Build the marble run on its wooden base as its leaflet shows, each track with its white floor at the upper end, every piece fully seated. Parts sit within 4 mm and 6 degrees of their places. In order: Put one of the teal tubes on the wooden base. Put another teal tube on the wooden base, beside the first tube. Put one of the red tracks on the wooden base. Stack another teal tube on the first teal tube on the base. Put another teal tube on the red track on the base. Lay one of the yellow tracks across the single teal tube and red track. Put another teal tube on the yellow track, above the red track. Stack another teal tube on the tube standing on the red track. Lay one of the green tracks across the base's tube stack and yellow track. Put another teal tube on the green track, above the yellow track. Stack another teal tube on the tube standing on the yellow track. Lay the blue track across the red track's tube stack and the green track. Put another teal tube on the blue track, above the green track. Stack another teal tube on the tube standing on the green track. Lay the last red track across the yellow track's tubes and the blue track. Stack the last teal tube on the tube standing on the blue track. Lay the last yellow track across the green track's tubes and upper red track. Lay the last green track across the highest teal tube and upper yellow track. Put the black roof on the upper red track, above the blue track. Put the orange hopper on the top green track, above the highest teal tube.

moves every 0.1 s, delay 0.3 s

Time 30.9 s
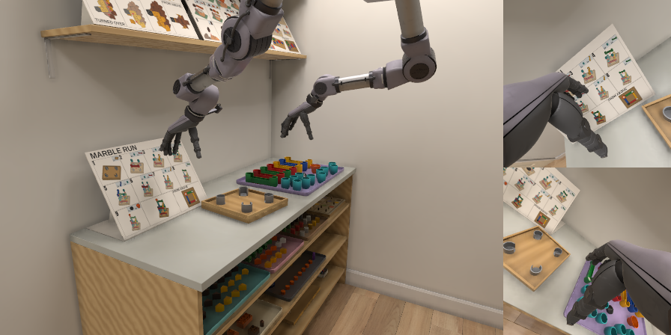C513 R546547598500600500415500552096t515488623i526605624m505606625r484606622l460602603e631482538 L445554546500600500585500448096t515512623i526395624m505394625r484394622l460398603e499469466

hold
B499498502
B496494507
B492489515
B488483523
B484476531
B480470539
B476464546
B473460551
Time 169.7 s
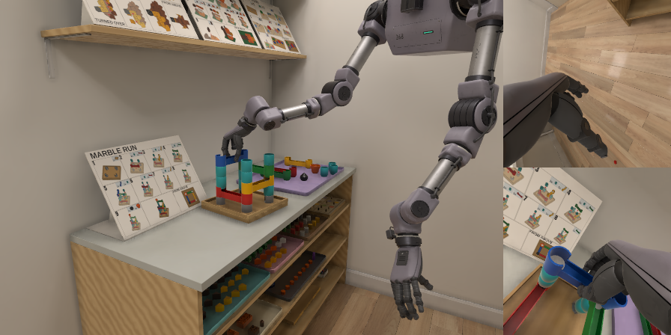C513 R483567589497600497422499562022t515529624i522566625m505566625r488543556l472540551e583506595 L610634458550584479575469558096t515512623i526395624m505394625r484394622l460398603e651518494

Rt500500499i500502500m500501500
Rm500501500
Rt500495500i500505500m500505500
Rt500491500i501506500m500508500r500498504l500499504
Rt500493500m500506500r500497506
Ri500502500m500502500r500497507l500499504
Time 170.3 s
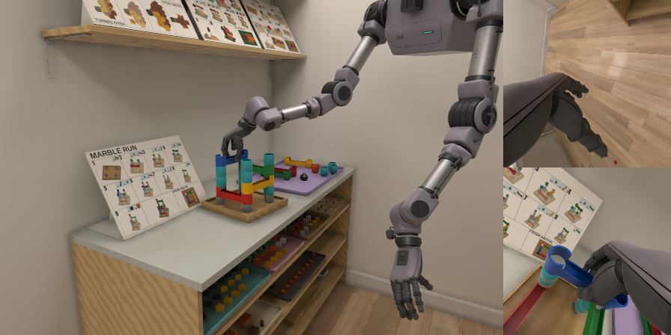C513 R483568589497600497422499562027t515527624i522569625m505568625r488543556l472540551e582506595 L610634458550584479575469558096t515512623i526395624m505394625r484394622l460398603e651518494

R500499500r500499506l500499504
R500493500l500499504
R501485501t500497500i500502500m500502500l500499503
R504475504t500495500i500505500m500505500r500500501l500499502
R510470509500501500500
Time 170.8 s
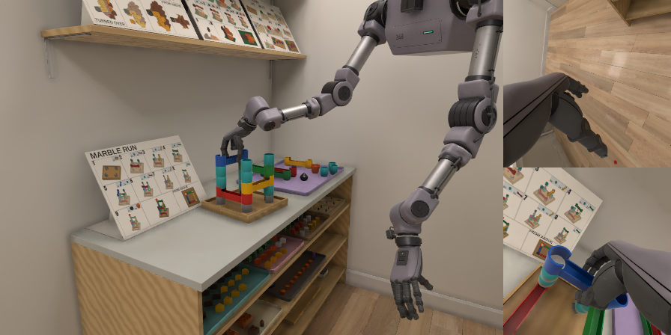C513 R483567589497600497422499562040t515520624i523574625m505574625r489540564l473539557e582506595 L610634458550584479575469558096t515512623i526395624m505394625r484394622l460398603e651518494

R523475521500503500500
R535487532501504499500
R543498540502504498500
R542504540501504497500
R542510540501505497500
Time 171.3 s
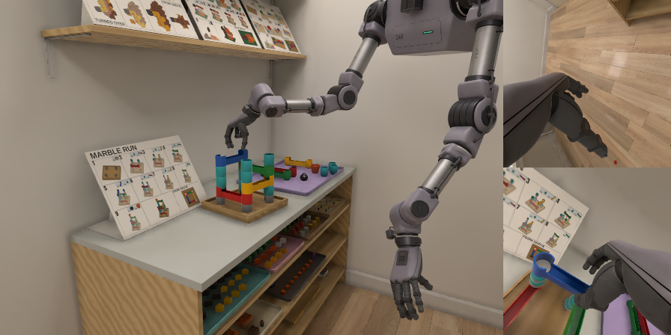C513 R489555595496600497423499564049t515515624i523579625m505579625r489540566l473538559e588510597 L610634458550584479575469558096t515512623i526395624m505394625r484394622l460398603e651518494

R542514539501505498500
R542517539501505498500
R541517539501504499500
R541517539501504500500
R541517538500505500500
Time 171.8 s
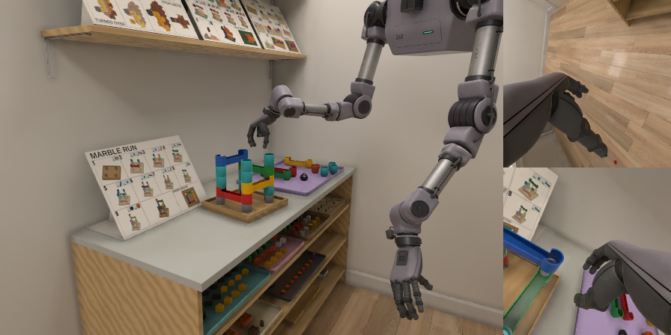C513 R511559615499600499428500570050t515515624i523579625m505579625r489540566l473538559e607519612 L610634458550584479575469558096t515512623i526395624m505394625r484394622l460398603e651518494

R542517539500505499500
R541516538500504499500
R542517539500504500500
R542516538500504500500
R542517539500505500500
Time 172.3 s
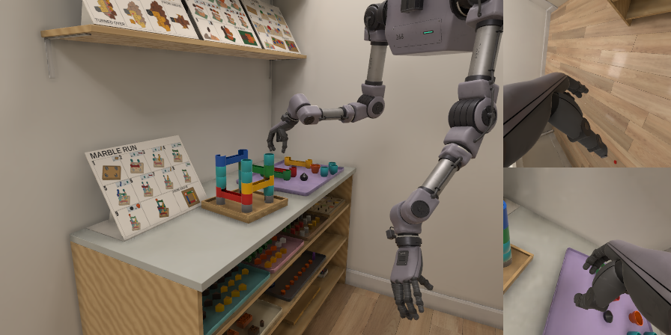C513 R532568634500600500434500575050t515515624i523579625m505579625r489540566l473538559e627520631 L610634458550584479575469558096t515512623i526395624m505394625r484394622l460398603e651518494

R541516538500505500500
R541517539500504500500
R541516538500504500500
R541516538500504500500
R541516538500505500500
